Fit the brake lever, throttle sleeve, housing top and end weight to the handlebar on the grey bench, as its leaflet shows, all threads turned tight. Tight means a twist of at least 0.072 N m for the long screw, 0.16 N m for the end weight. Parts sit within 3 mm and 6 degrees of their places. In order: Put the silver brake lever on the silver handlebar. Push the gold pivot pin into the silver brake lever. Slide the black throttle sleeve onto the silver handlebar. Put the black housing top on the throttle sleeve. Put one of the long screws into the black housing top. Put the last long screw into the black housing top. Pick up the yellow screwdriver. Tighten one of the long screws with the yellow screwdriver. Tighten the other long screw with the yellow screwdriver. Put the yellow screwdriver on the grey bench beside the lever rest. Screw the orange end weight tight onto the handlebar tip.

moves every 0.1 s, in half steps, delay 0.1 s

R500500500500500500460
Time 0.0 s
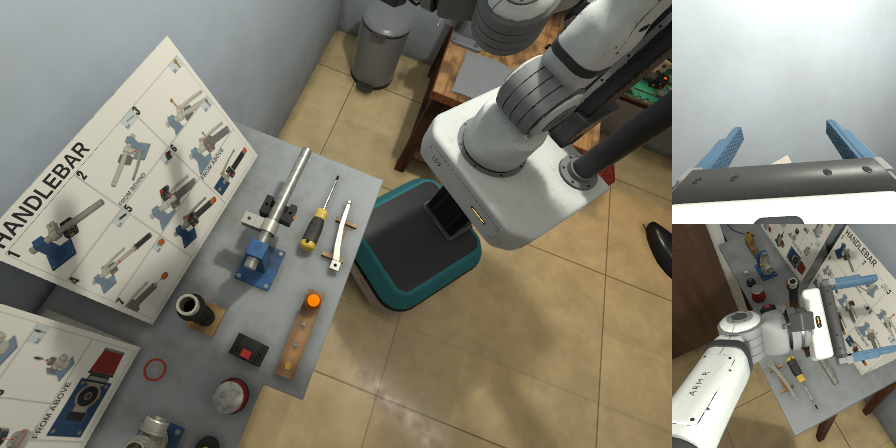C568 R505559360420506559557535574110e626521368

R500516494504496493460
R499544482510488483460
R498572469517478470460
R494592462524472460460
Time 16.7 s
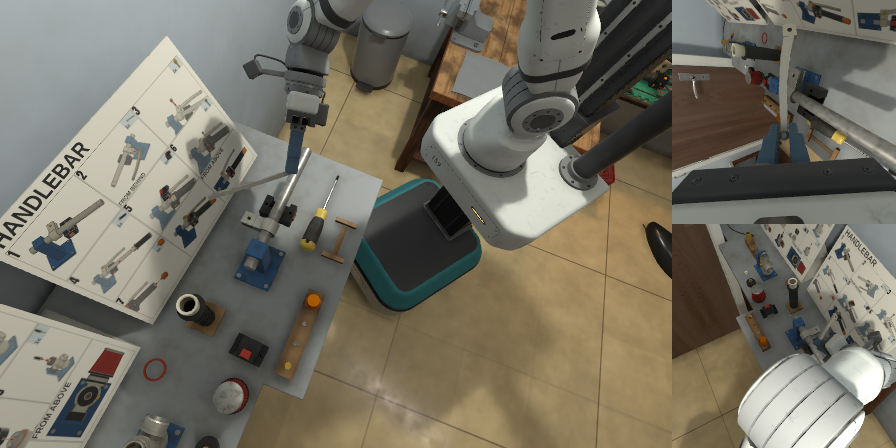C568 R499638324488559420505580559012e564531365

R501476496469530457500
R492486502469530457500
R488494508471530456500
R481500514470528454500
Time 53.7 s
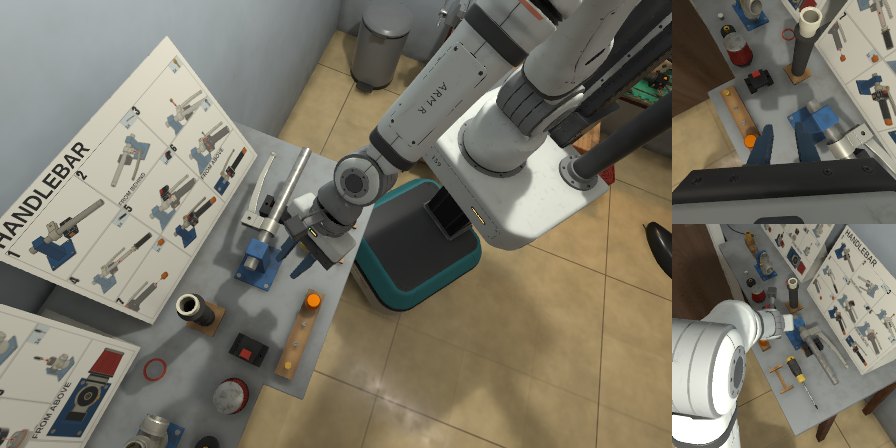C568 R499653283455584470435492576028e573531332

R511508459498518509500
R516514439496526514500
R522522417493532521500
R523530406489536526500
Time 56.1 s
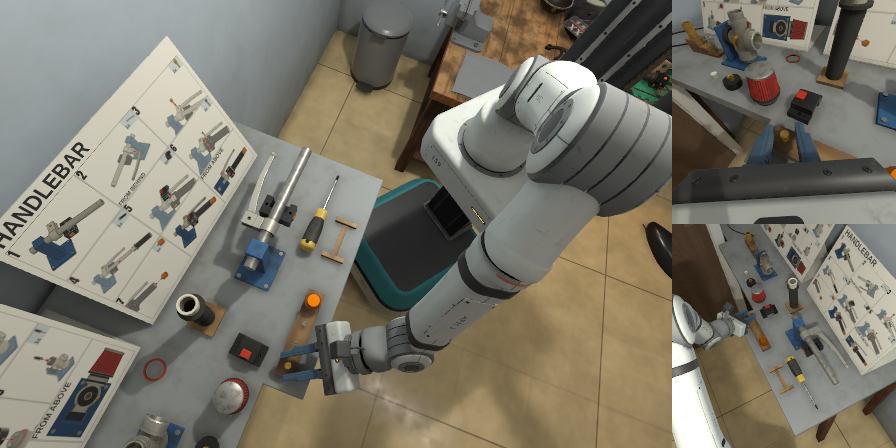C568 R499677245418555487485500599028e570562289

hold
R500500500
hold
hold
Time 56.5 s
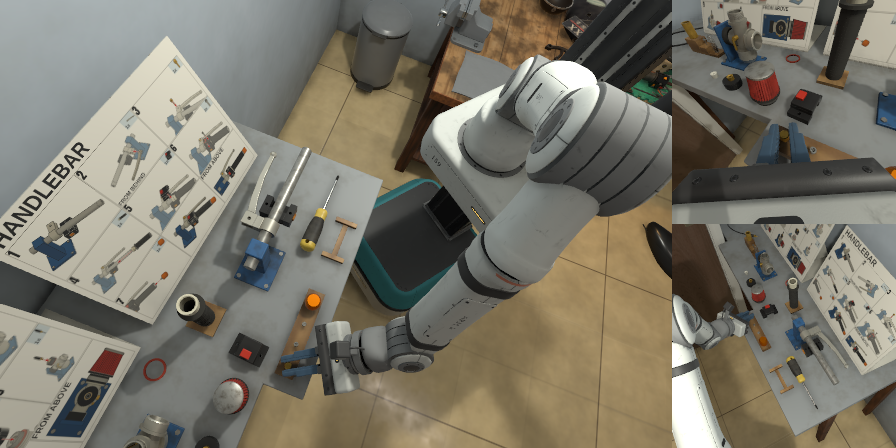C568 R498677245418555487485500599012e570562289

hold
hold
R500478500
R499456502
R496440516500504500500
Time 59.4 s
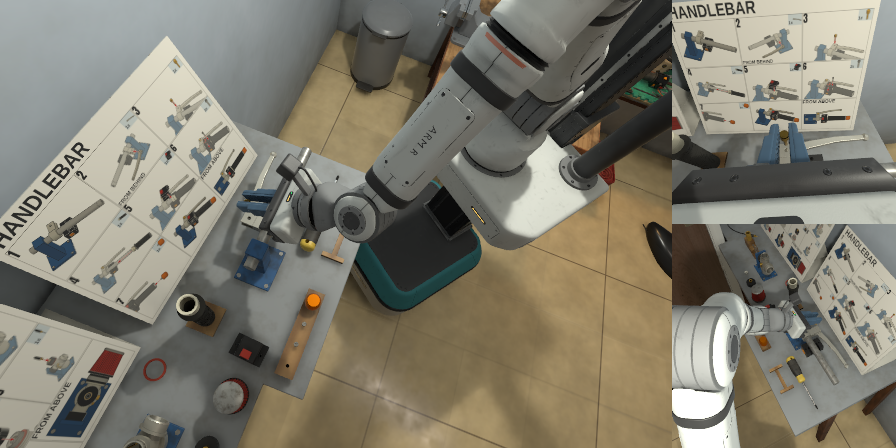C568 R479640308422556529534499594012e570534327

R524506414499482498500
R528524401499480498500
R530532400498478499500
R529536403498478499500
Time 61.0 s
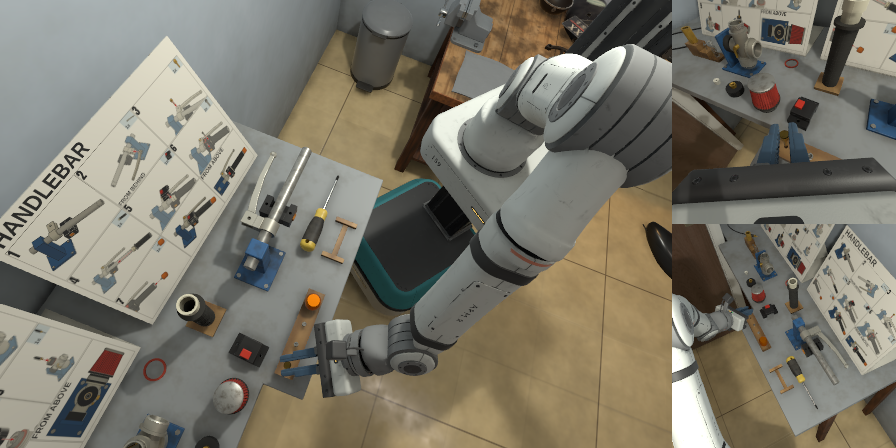C568 R498670245421560489486500599012e571556293

hold
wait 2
R500504500500498500500
R502508499501498502500
R502510499501498504500
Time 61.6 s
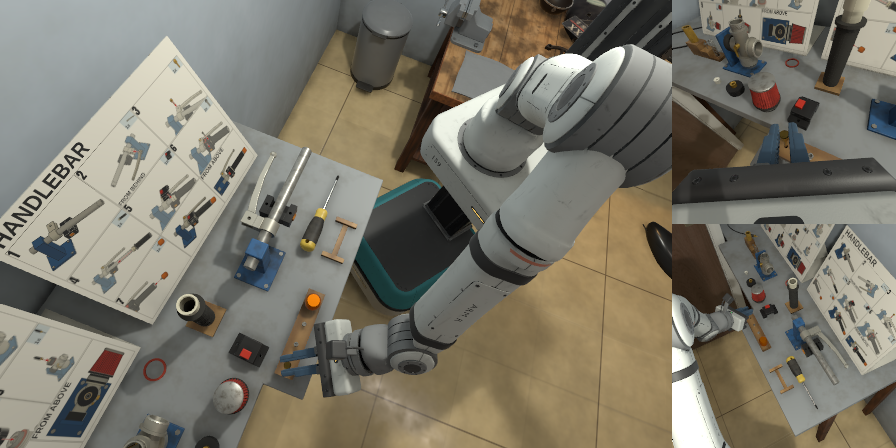C568 R498671245420559488485500599012e571557293

R502510499
R500508500
R500506500
R500506500
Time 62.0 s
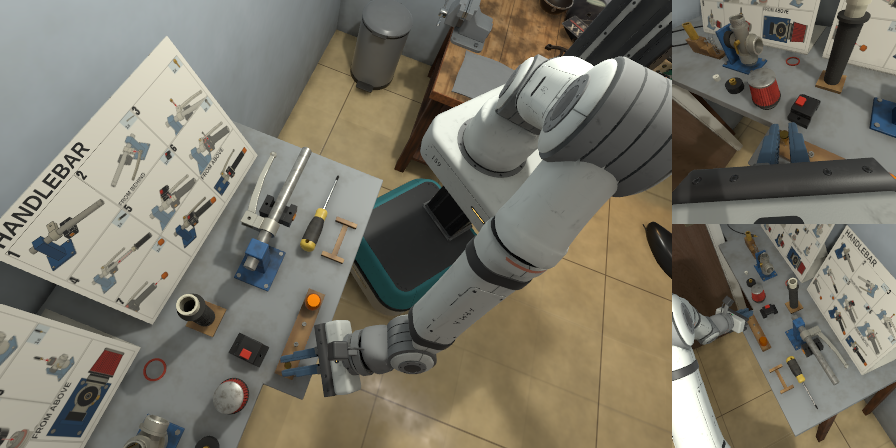C568 R498673245420558488485500599012e571558292

R500506500
R500506500
hold
R502506499
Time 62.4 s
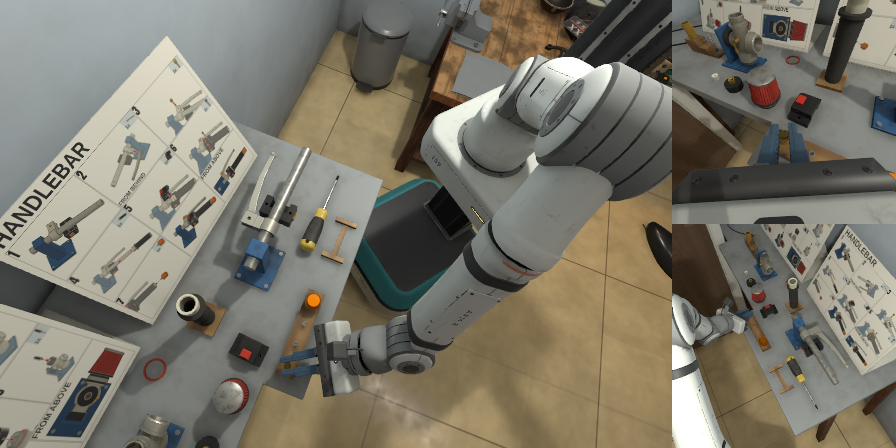C568 R498674244420558488485500599012e570559291

hold
hold
R500498500
hold
hold
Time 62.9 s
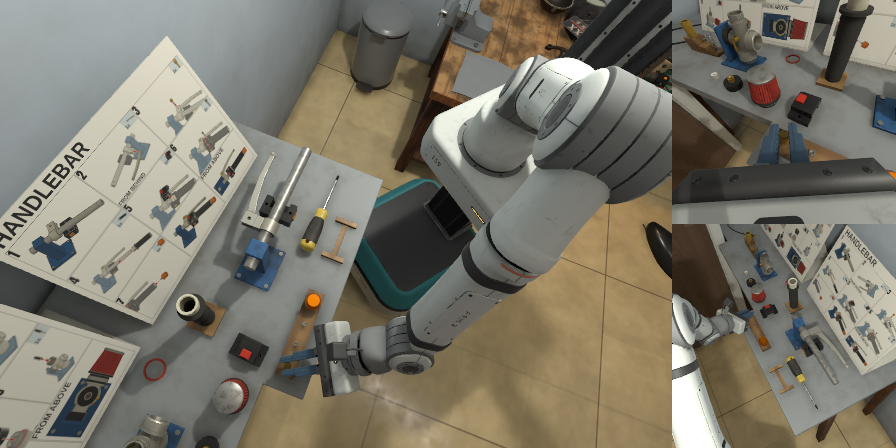C568 R498674244420558488485499599012e570560291

hold
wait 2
R502500501500500500510
hold
hold
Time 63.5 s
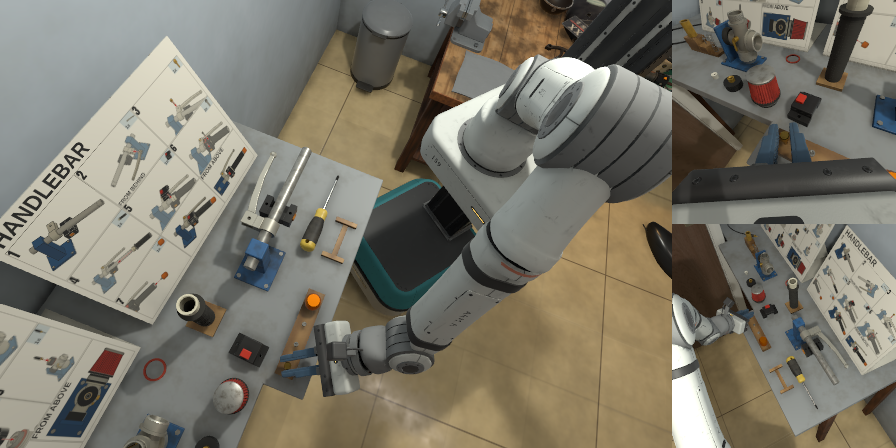C568 R499674245420558488485500599022e570560291

R500498500
hold
hold
hold
R511482501
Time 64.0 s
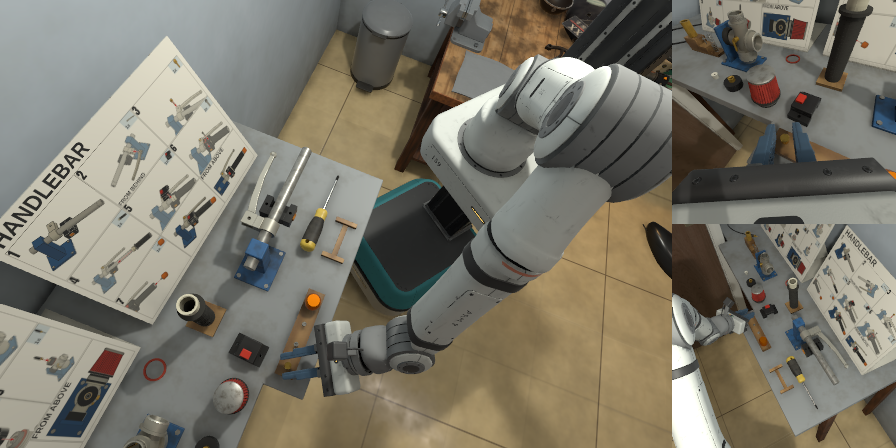C568 R498674244420558488485500599022e570559291

R521462507500498500500
R521450521504492493500
R513448538512482484500
R499448563516474477500
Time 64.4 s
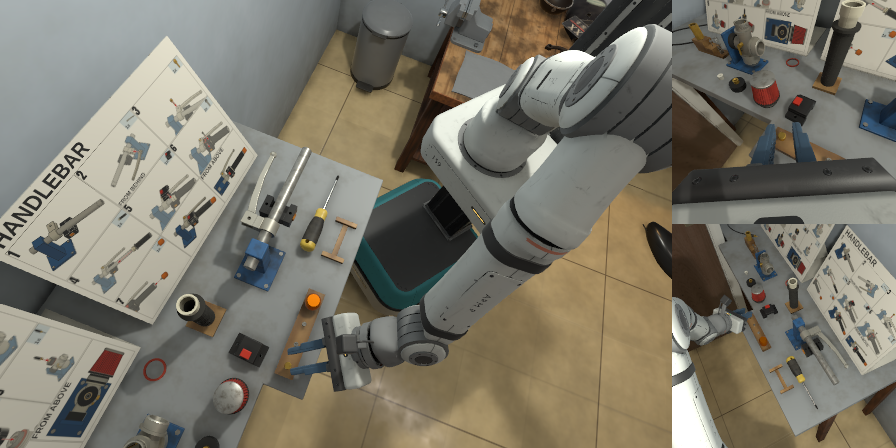C568 R502665249424563485478497597022e574549299

R492450581520468474500
R486454591517462472500
R483460594512460476500
R479466595507460479500
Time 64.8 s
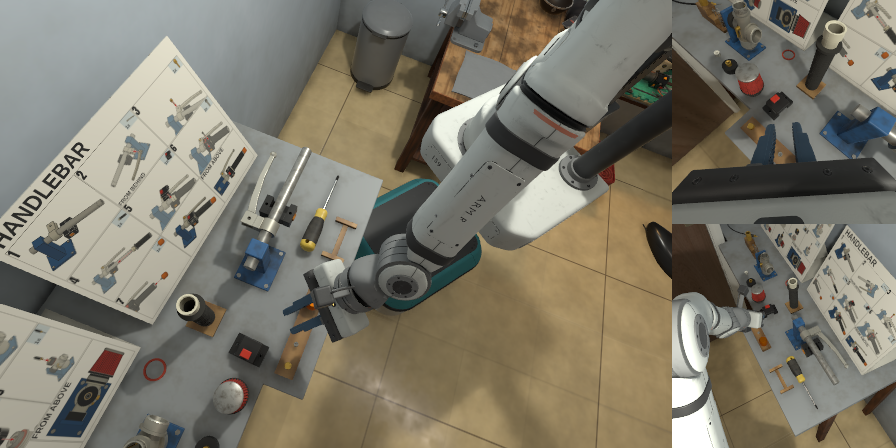C568 R499654270444579474448492585022e574535321

R479474593505462482500
R484484575503472487500
R489490551500480492500
R491494536497484497500
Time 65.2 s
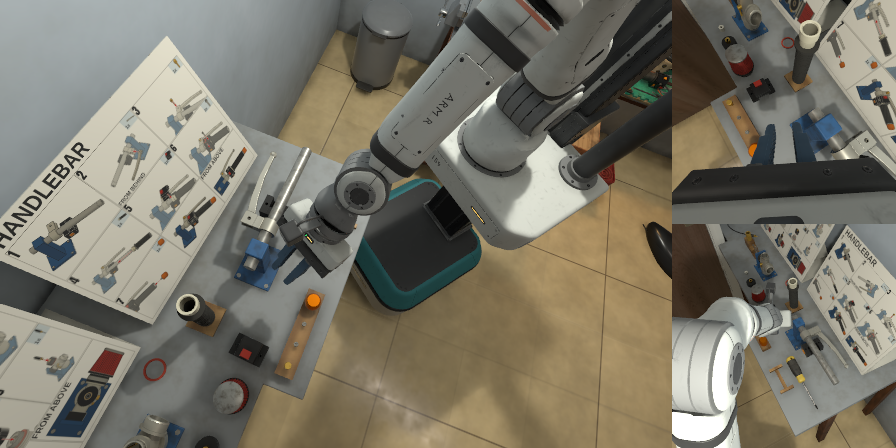C568 R496650284458584465432496573022e573531335

R491494534495484497500
R489492543495482497500
R484490561493474498500
R481490578489468499500
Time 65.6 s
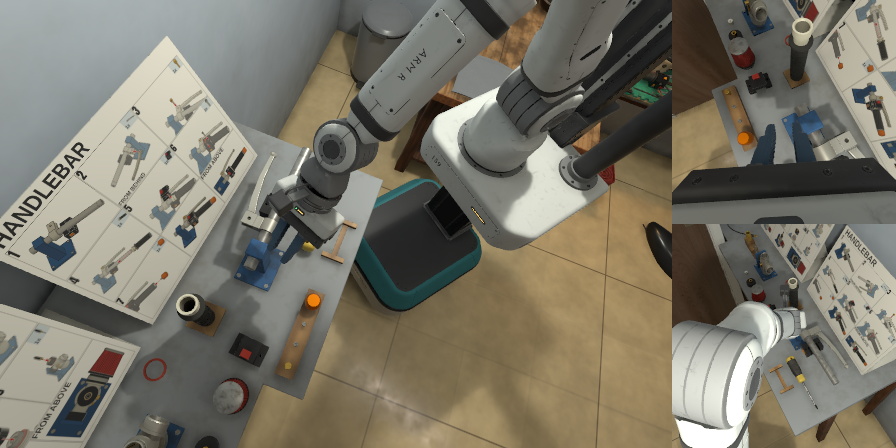C568 R493648293464583457422499563022e571530342

R474492586486466502500
R474496586483466505500
R474500584478466510500
R474506584475468513500
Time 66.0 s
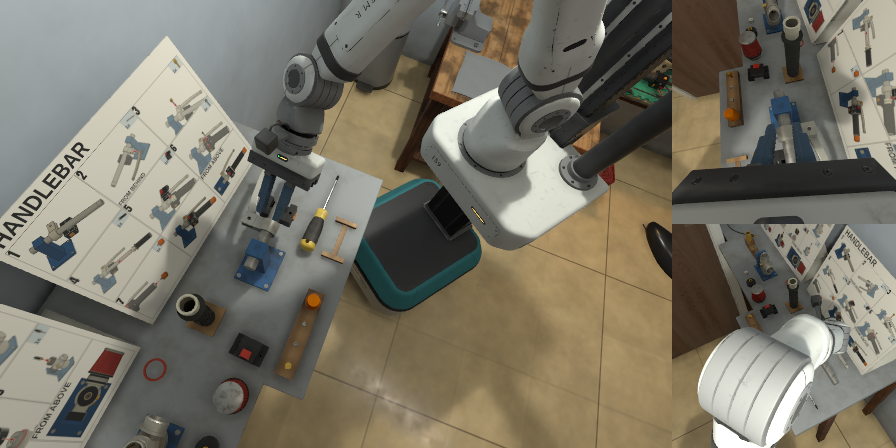C568 R487647314475573436408502538022e562532354

R474514578475472515500
R479520566477476513500
R485526544482482509500
R492524523487490506500
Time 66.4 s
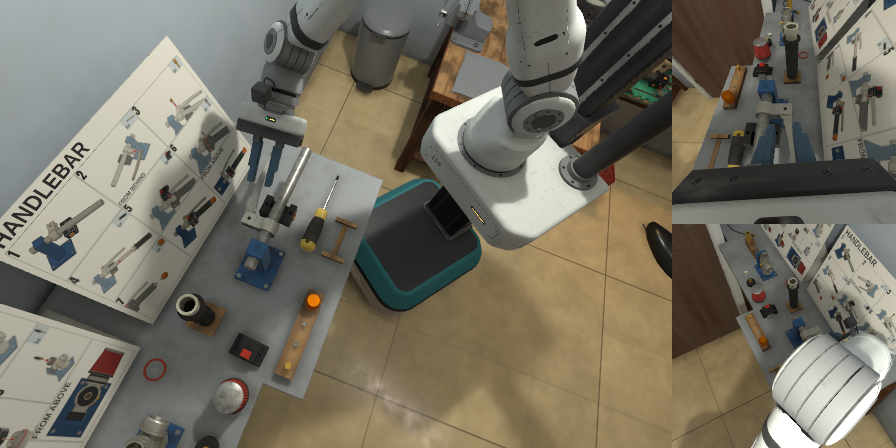C568 R484651326480561423403499524022e550541365

R498514509
R501504502498498501500
hold
hold
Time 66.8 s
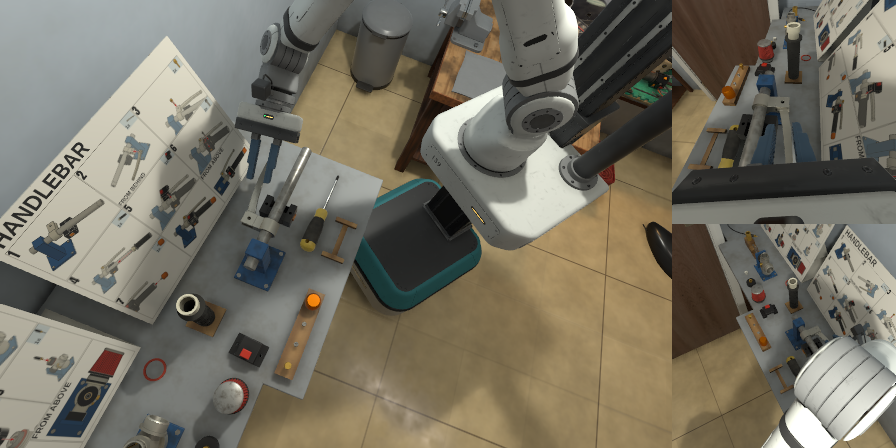C568 R483653327482558421402499522022e547543367

R498514501
R498528499500498500500
R496532499
R498528499501498502500
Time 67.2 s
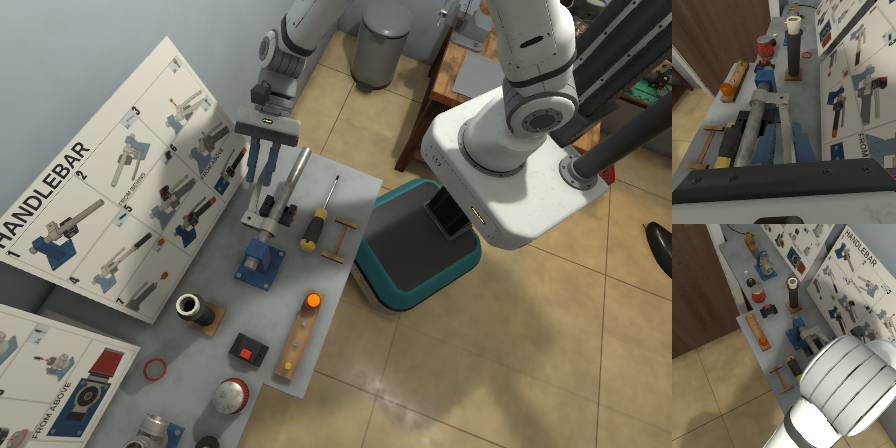C568 R483658327482558421402499521022e544546367

R500520500
R500514500
hold
R500502500
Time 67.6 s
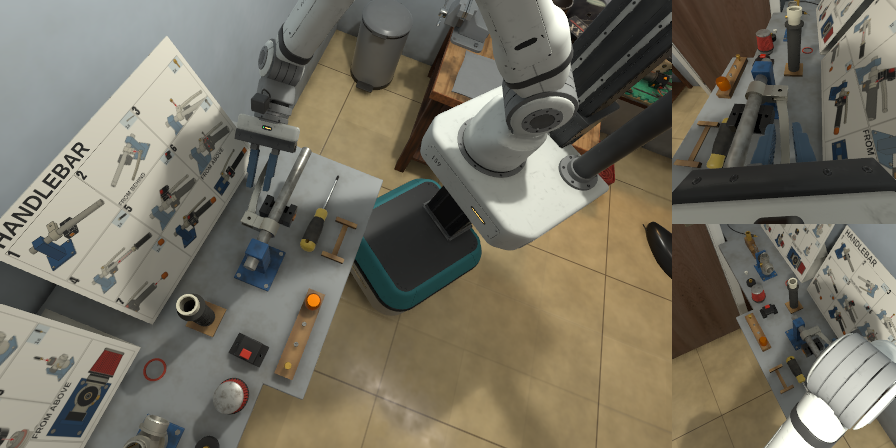C568 R482661327482558421402498520022e542548367

R500500500500500500479
hold
hold
hold
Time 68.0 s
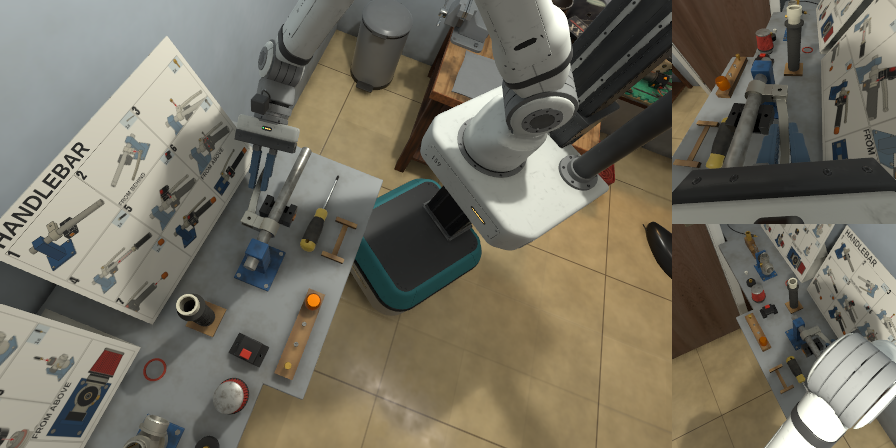C568 R482661327482558421402498520011e542548367

hold
hold
R501498504500498500500
R502498508
R500498508
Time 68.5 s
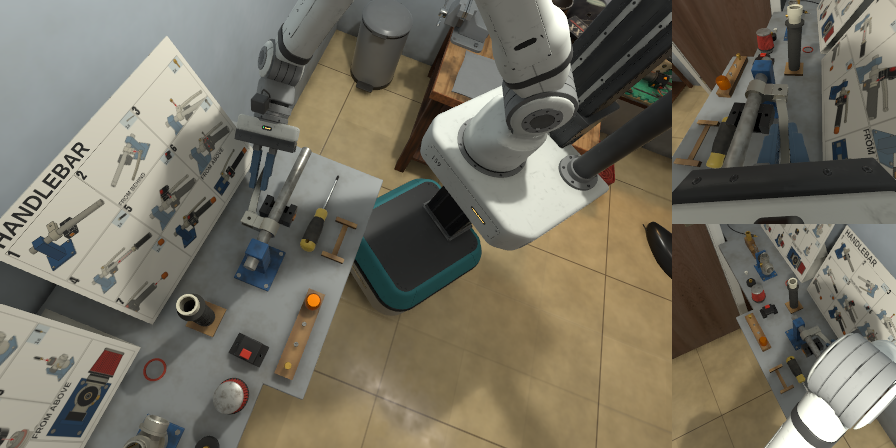C568 R483661328483559421402498519011e542548368

hold
hold
R500500500500500500511
hold
hold
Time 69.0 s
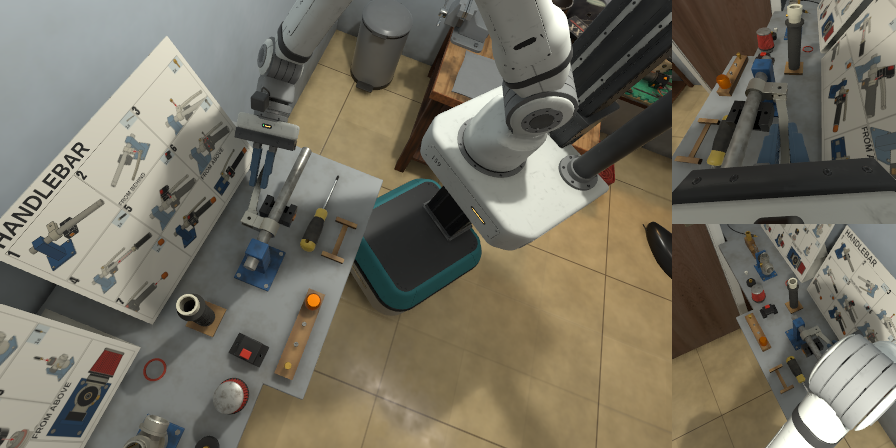C568 R483661328483559421402498519013e542548368

hold
hold
hold
R500480500
R501460498500500500506
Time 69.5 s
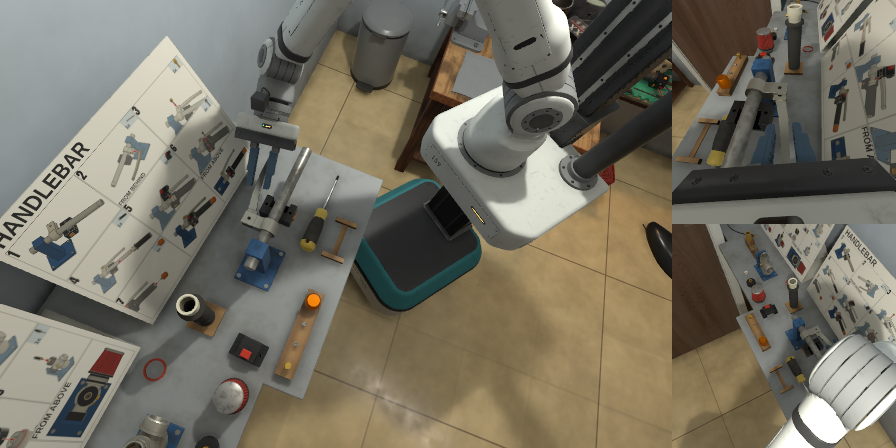C568 R482660328483559421402498519022e542548368

R508452483509506495500
R513458465518514491500
R523468442525524487500
R529480427529530484500
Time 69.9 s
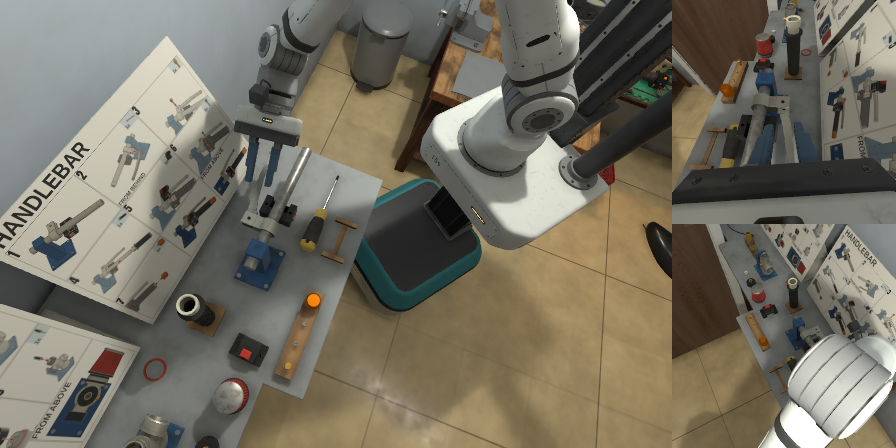C568 R485651321479568430404501529028e554538361

R533488418529534486500
R532494414528536488500
R532500414523536493500
R530504415518536499500
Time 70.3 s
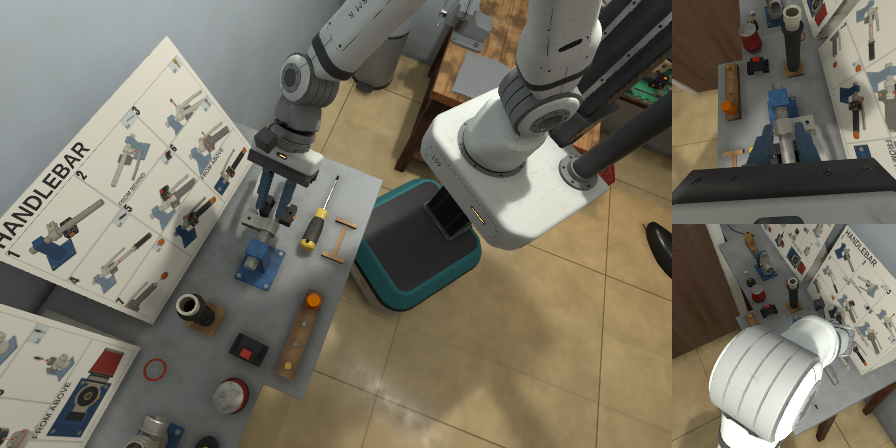C568 R492650303471582451415501553028e567531347

R528508422513534503500
R526510428509532504500
R523512427508532506500
R522514417503536512500
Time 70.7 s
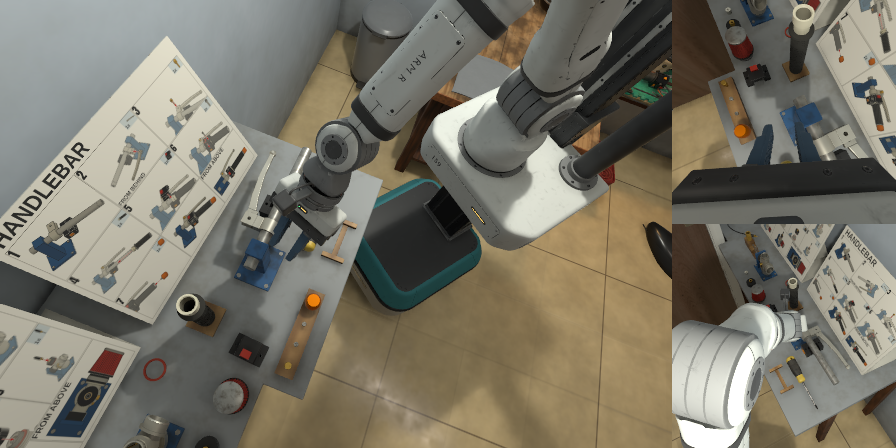C568 R497652288460585465429495570028e572531335

R525518412500538516500
R524522410497538519500
R522526409490536524500
R521530407485536527500
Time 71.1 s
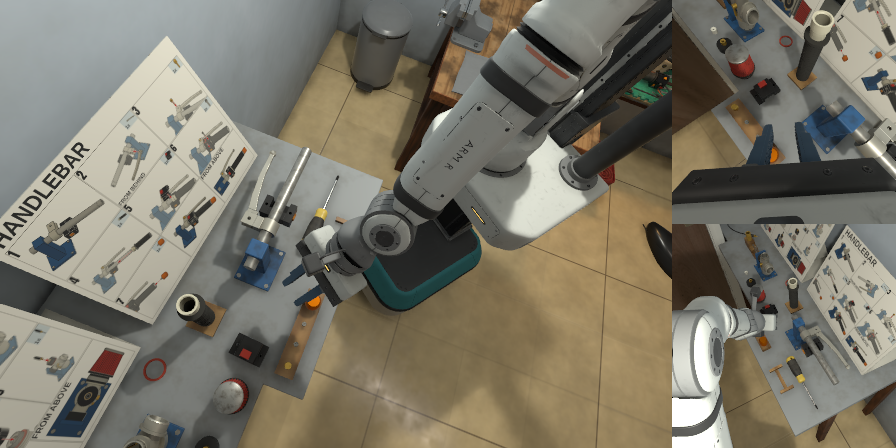C568 R502656269442579478452489587028e575536318

R518536410481534528500
R513540415477532529500
R506540432478526527500
R500536454483518519500
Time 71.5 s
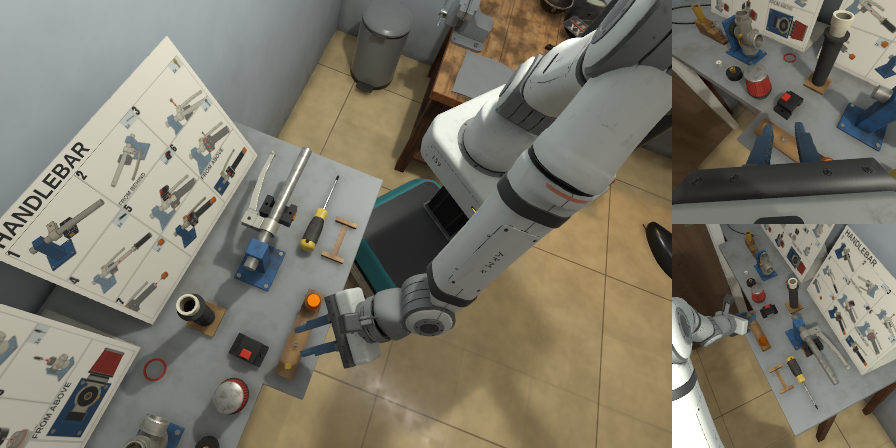C568 R506665250423562485477495597028e576550297

R495524476489510512500
R495510491
hold
hold
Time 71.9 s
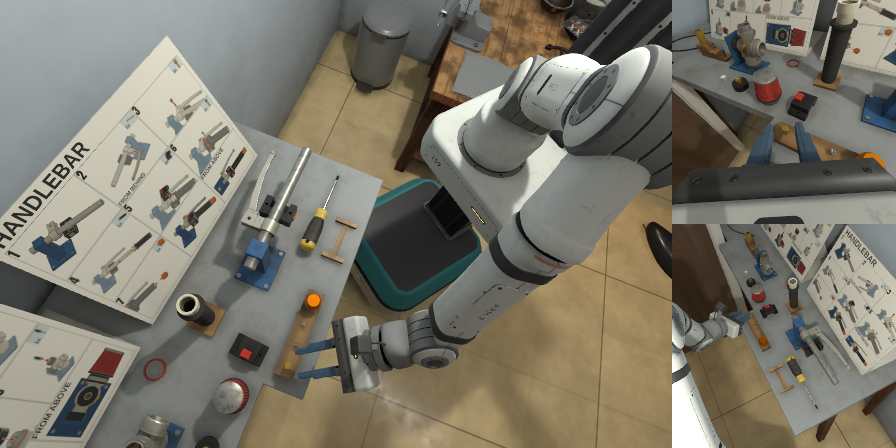C568 R505669245418555486484500599028e575555292

hold
R489514499
R477528498499502502500
R474532497
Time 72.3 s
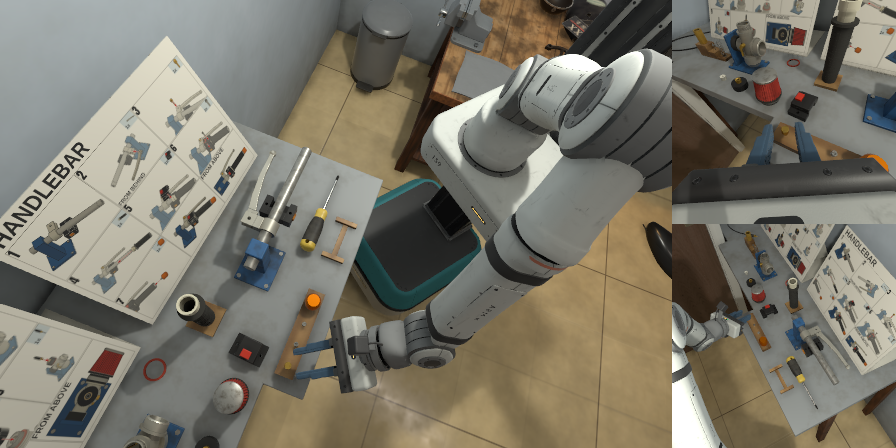C568 R502672245418555487484501599028e573558291

R478526496
R485518498
R489514499
hold
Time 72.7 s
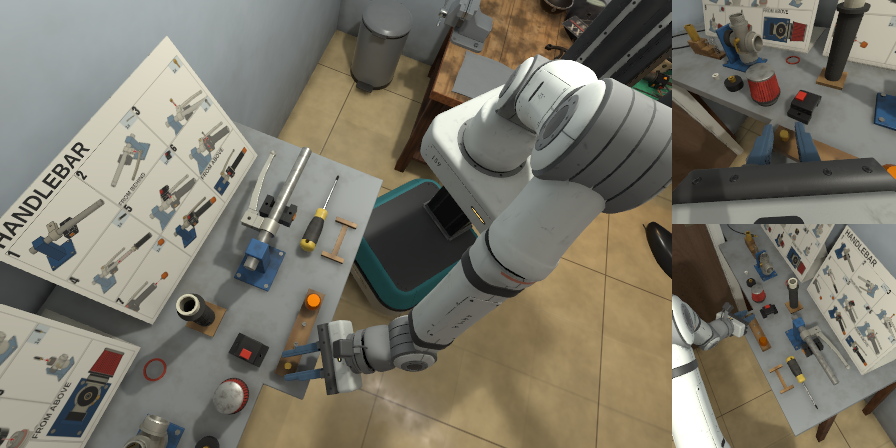C568 R499676245417555487485501599028e570562289

hold
R500500500500500500472
R500500500
hold
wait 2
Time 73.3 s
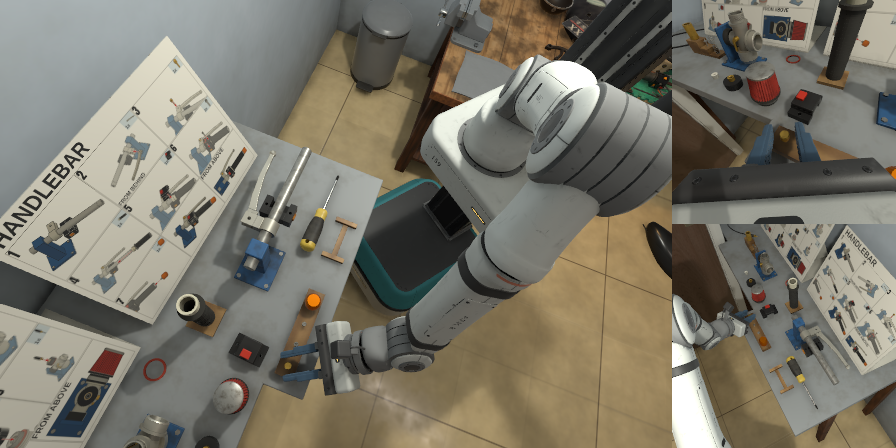C568 R499677244417555487485501599020e570562289

hold
hold
hold
hold
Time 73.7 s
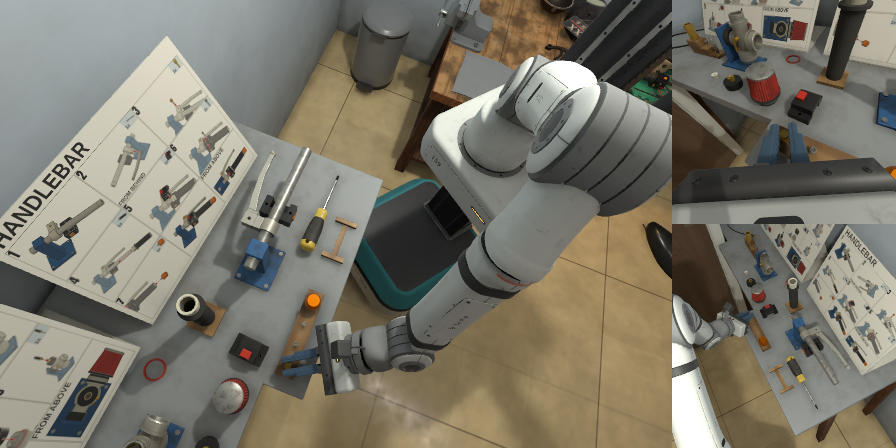C568 R499677244417555487485501599012e570562289

hold
R500478500
R499456502
R496440516500504500500
R490434532500510500500
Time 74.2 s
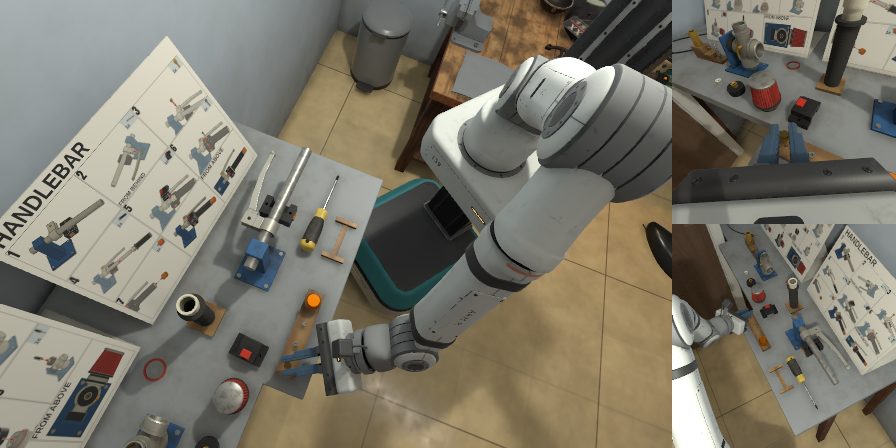C568 R498669246417555488486501599012e572557293

R484430552500516500500
R477428573502518499500
R474434586502520499500
R472438591500522500500
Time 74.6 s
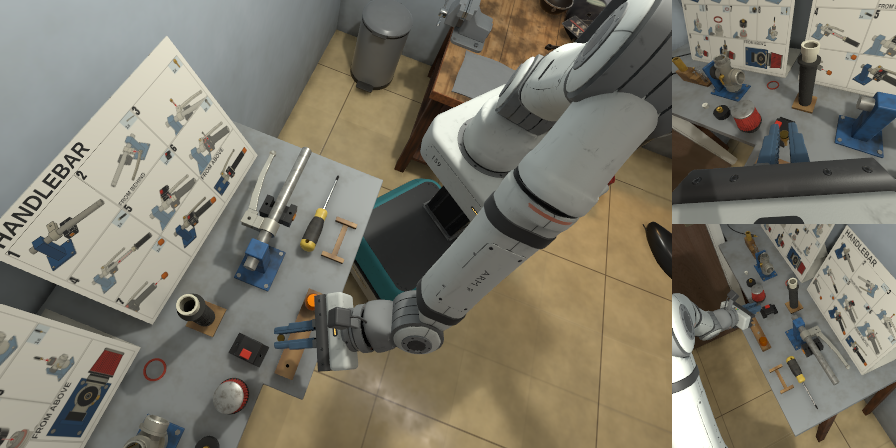C568 R493652262416555500500501600012e573545304

R470446594500522500500
R469452598502522499500
R470460600502522499500
R469468602502524499500
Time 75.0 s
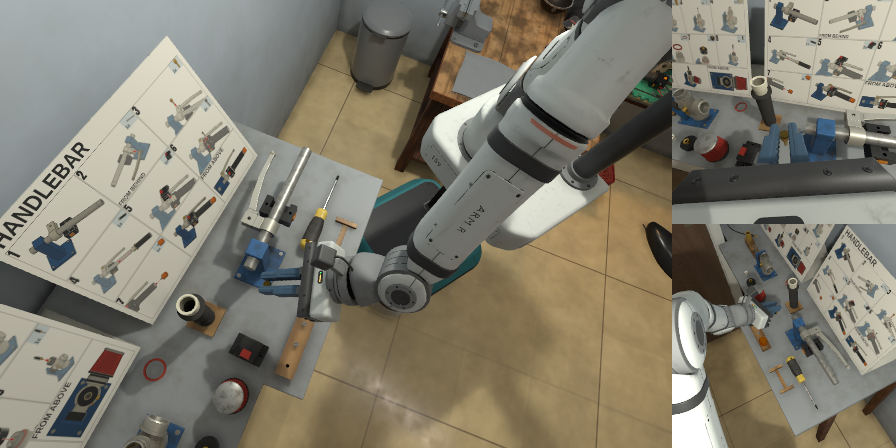C568 R487644281417555511513500599012e574538316

R468478607500524500500
R470488606500524500500
R471506602500522500500
R475522588502520499500
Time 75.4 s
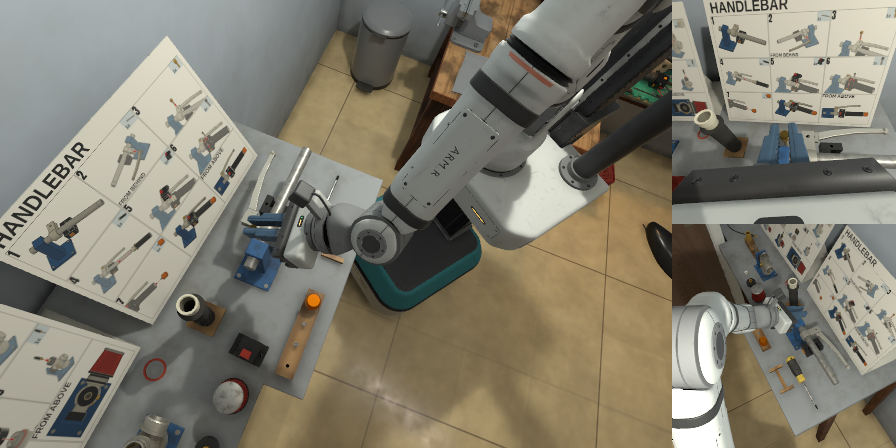C568 R481641303421556525530500595012e571535325

R483536557502514499500
R493538525
R500524506500502500500
hold
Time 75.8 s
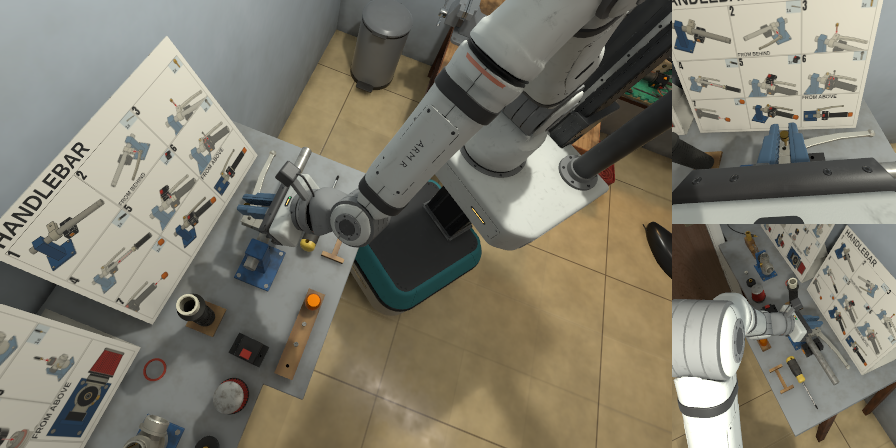C568 R478648311423556530536499593012e565538324

R502500499
hold
R499500498
R499502496499500496500
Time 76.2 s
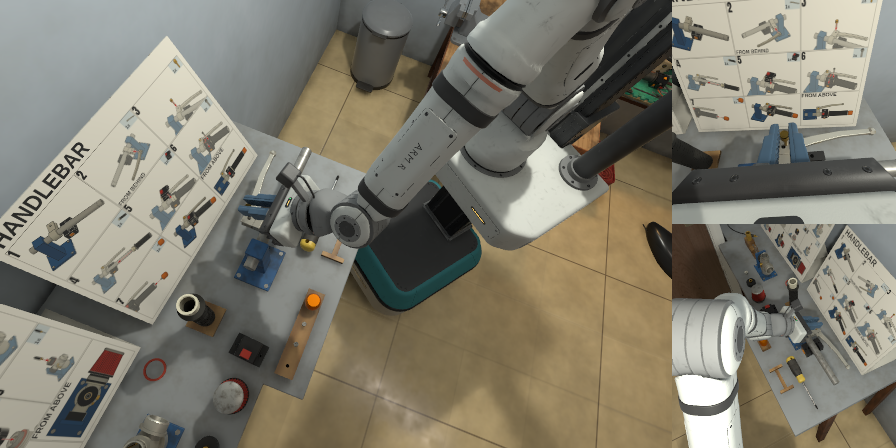C568 R478649311423556530536499593012e565538324

R498506494498502494500
R499510496
R500510500499500498500
R501508502
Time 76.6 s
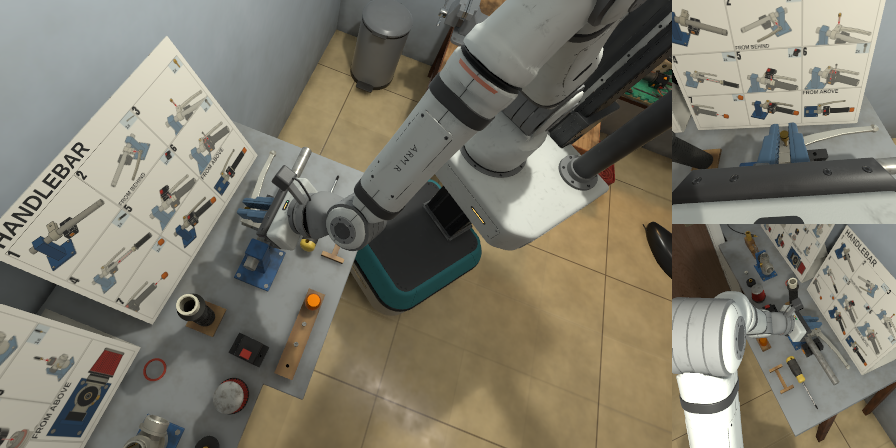C568 R478650310425558530537499593012e564539323

R501508502
R500510500
R500512500
R500500500
